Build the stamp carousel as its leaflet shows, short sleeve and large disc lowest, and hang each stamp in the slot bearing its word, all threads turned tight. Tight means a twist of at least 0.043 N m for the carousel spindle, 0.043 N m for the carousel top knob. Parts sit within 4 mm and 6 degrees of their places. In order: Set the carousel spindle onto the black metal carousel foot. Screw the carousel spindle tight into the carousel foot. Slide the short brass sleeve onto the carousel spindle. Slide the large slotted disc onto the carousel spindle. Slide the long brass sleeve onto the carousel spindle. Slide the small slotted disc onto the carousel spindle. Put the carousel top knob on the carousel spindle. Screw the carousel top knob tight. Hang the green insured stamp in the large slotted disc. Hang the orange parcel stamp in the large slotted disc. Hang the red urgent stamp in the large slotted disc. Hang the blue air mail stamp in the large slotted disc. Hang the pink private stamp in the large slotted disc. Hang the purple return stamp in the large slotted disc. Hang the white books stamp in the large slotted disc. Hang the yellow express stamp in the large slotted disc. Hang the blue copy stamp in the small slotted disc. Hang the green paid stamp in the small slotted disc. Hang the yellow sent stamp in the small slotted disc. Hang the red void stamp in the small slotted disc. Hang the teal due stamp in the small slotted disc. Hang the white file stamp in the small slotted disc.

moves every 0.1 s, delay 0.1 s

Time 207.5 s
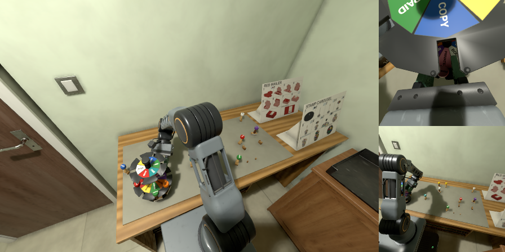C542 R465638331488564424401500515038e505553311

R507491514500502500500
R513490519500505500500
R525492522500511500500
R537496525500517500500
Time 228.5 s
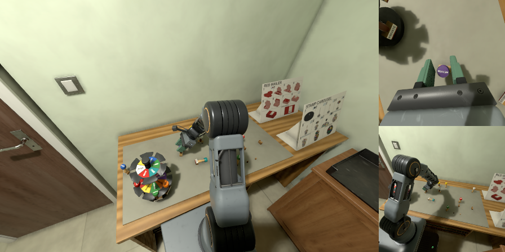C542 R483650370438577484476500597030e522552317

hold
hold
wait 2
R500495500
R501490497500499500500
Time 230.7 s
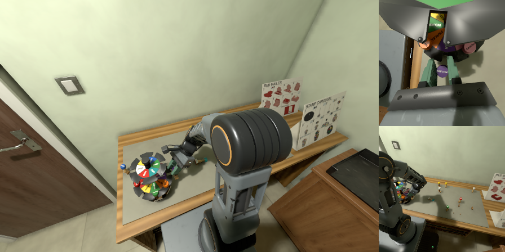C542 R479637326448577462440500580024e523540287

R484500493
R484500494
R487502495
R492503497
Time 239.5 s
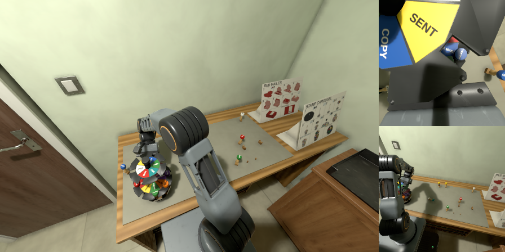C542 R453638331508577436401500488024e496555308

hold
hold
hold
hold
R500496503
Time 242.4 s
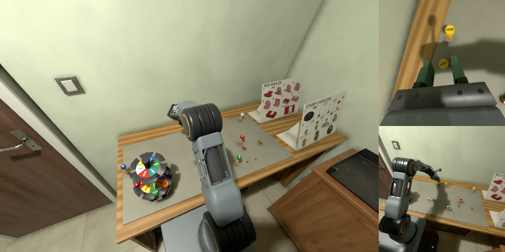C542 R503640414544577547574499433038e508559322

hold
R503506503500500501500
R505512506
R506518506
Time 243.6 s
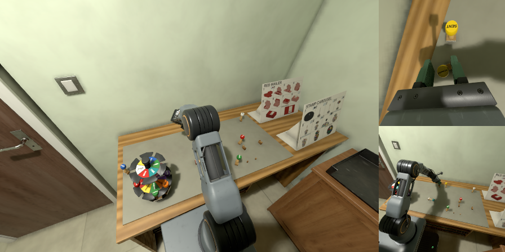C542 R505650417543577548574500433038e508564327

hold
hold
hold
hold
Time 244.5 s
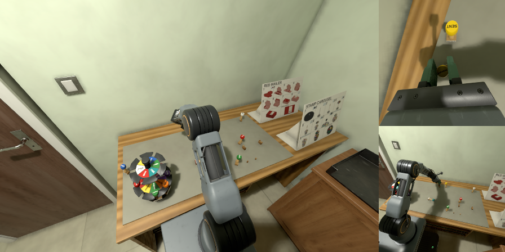C542 R505649417543577548575500433024e508564326

R500478480
R502473466
R504472455500500500500
R504471449500499500500
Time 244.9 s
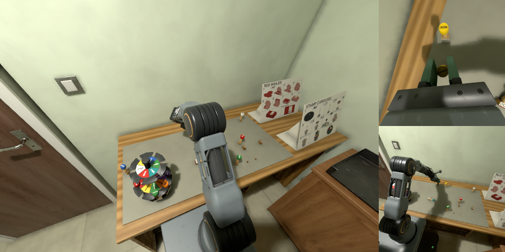C542 R505640408542577548575500434024e510555317

R504472447
R505472446500500499500
R505472446500500499500
R504472446500499500500
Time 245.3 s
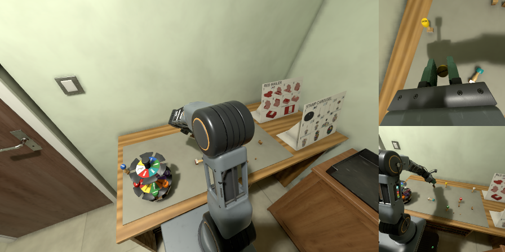C542 R507627385542576550576501435024e517543295

R504472446
R505472446
R504473446499500499500
R499479447499499500500
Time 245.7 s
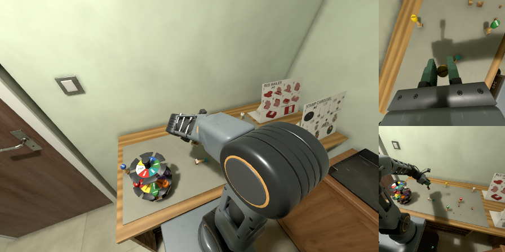C542 R509614361541576551577501436024e528538271

R493488447
R484499448498500501500
R477509449496500502500
R473515449496500503500
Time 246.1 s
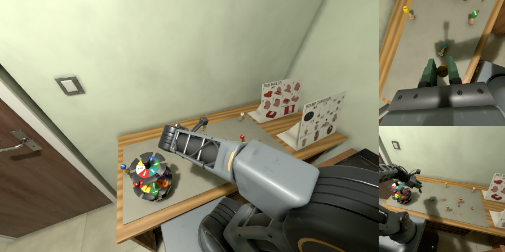C542 R506609338540576551578501437024e543541257

R471518448496500503500
R470518448496499502500
R470518448496499502500
R470518448496500503500
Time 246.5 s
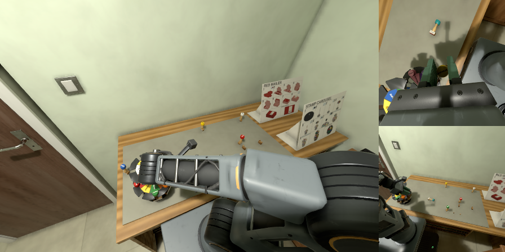C542 R494616315537580548578501438024e548541264

R470518449496500503500
R467518456
R464519467498500501500
R458520485500500499500
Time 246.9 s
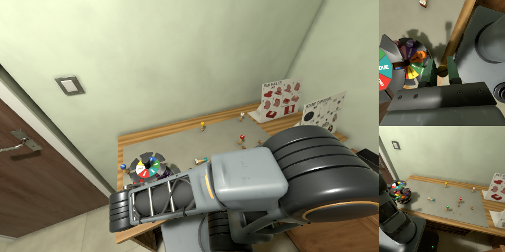C542 R481623294534582545579501438024e537539272

R453521502502500498500
R451521513504499497500
R454519518505499497500
R464515515504500498500
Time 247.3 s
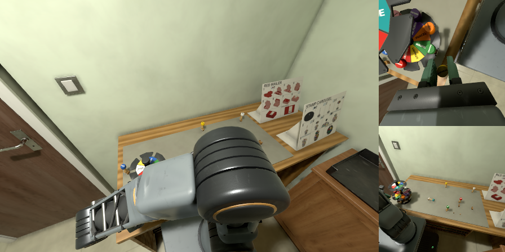C542 R462632292537580548579500438024e511540271

R476510510502500499500
R488505505
R496502502501499500500
hold
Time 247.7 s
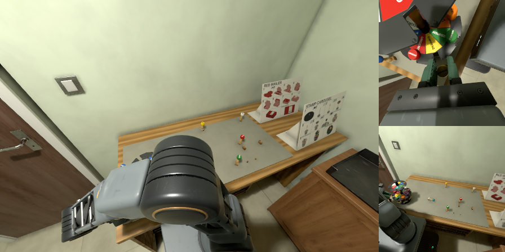C542 R451637297539577550579500438024e497544272

hold
R502500506
R504499511499501499500
R506499515
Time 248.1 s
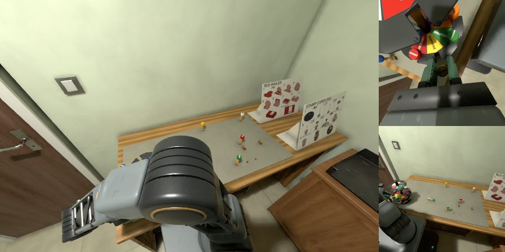C542 R451637298539577551579501439024e497544272

R507500517
R507501516
R505502513
R503503508
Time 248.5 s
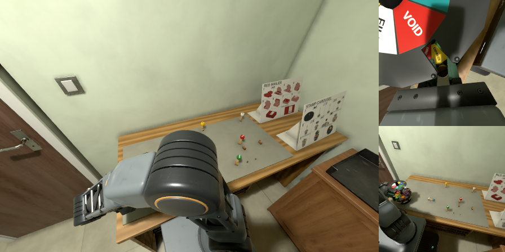C542 R454637305540577550579499438024e499544274

R501504503501500500514
R500503500
R500502500500500500500
hold
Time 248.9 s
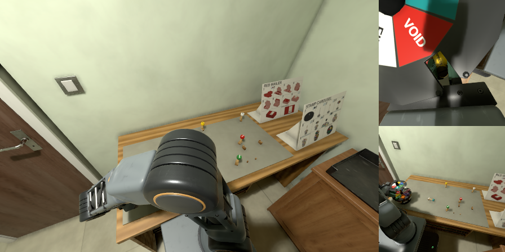C542 R454638307540576551579500438024e498544275

hold
hold
hold
hold
R499496498
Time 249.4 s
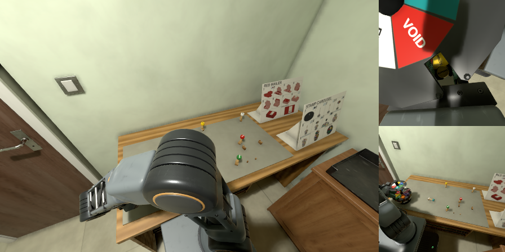C542 R454639307540577550579500438038e498544275

R497492495
R493489492500503500500
R490487491500507500500
R487489492500515500500
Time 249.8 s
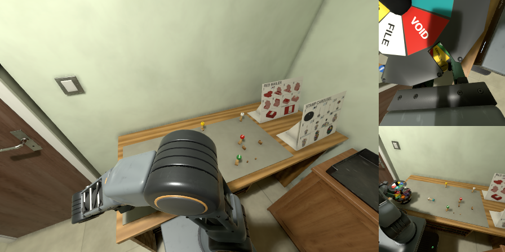C542 R452635304541577549577500436038e498544274

R486493494500522500500
R485496495500528500500
R484498496500532500500
R484499500499533500500
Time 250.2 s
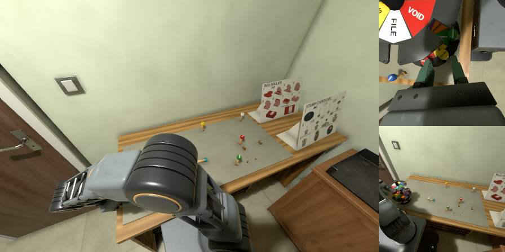C542 R446632301556577531549500413038e491548276

R484500505499532500500
R485501513500533500500
R485503520500533501500
R485503525500533501500
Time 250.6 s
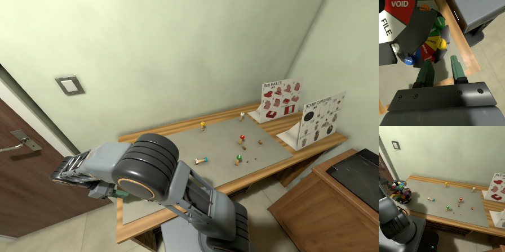C542 R438632305564577500500500400038e481555284

R485503527500532500500
R484504528500532500500
R484504528500532500500
R484503528500533500500
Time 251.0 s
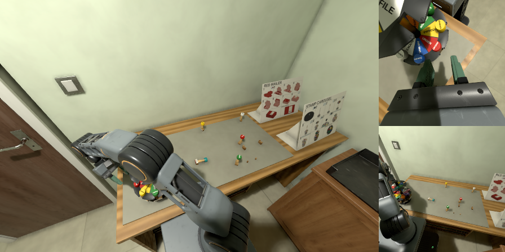C542 R431633317556577469451500413038e475564296

R483503527500533501500
R484504525500532501500
R485505522500533500500
R487505517500533500500
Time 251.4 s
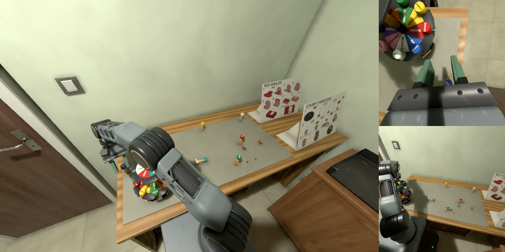C542 R424635328534577446415500447038e474572308

R489505514500533501500
R490505512500533501500
R491506512500532500500
R491506512500531500500
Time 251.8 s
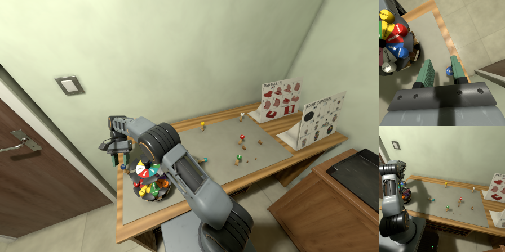C542 R419637334503577436400500495038e478573314

R491504512500529501500
R494503509500521501500
R496502506500514500500
R498501503
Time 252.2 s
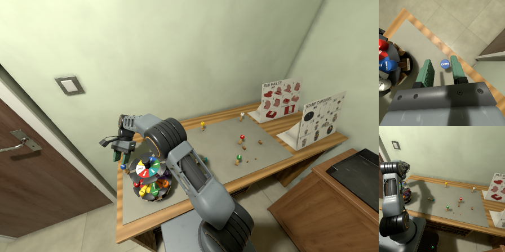C542 R415639339479576439405500532038e483569315

hold
R500501500500500500500
R500500500
R500501499
R499506497
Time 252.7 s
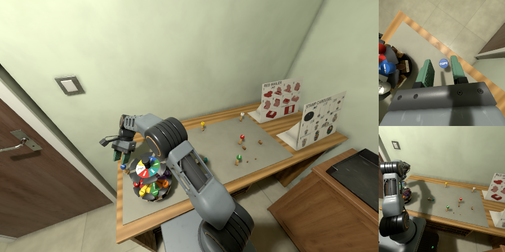C542 R415640339477576440407500536038e483569315

R497512493
R497517492501501500500
R497520494
R498516496
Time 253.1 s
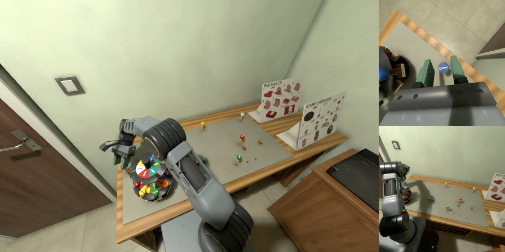C542 R414646337477577441407500537038e482569315

R499511498
hold
hold
R500500500500500500462
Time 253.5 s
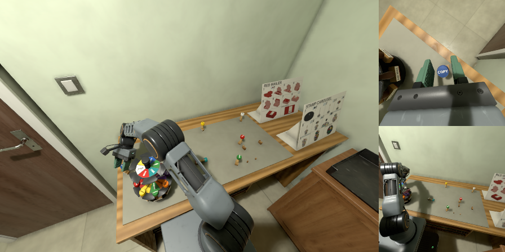C542 R413650336477577441407500537038e481571315

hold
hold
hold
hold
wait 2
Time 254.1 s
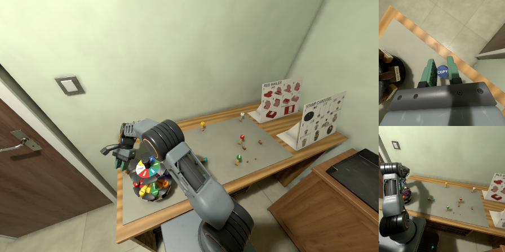C542 R413650336477577441407500537024e481571315

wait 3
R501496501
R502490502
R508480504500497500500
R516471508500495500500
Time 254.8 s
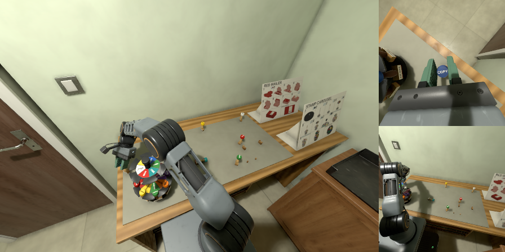C542 R414647336477577441407500536024e481570315

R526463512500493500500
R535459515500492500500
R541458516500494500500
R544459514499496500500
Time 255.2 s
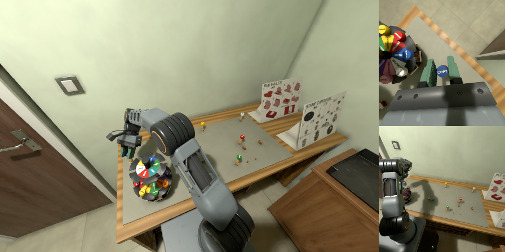C542 R427630342482577439404499527024e488564314

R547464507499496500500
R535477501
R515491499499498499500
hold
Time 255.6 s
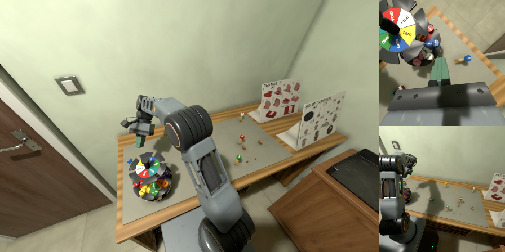C542 R443617345484577438403499523000e499555311

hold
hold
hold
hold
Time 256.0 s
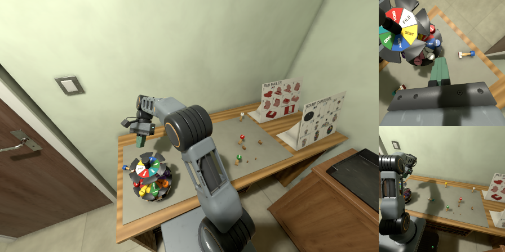C542 R443617345486576437402500522000e499555311

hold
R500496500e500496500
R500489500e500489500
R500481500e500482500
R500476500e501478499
